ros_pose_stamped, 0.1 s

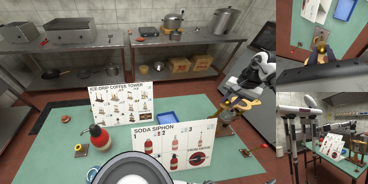R 515 -487 1071, 0 0 -100, 83 55 0, 27. Base. Head -7 46. Camera 250 -10 1476, 69 -8 -72, -12 -99 0
pose: {position: {x: 0.5147, y: -0.4867, z: 1.0714}, orientation: {x: -0.473, y: -0.881, z: 0.001, w: 0.001}}
gripper: {position: 0.0275}
base: {forward: 0.0000, left: 0.0000, turn_left: 0.000}
head: {pan: -0.122, tilt: 0.799}

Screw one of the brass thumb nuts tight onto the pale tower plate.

pose: {position: {x: 0.5149, y: -0.4866, z: 1.0714}, orientation: {x: -0.662, y: -0.749, z: 0.001, w: 0.001}}
gripper: {position: 0.0000}
base: {forward: -0.0002, left: -0.0001, turn_left: 0.000}
head: {pan: -0.124, tilt: 0.798}
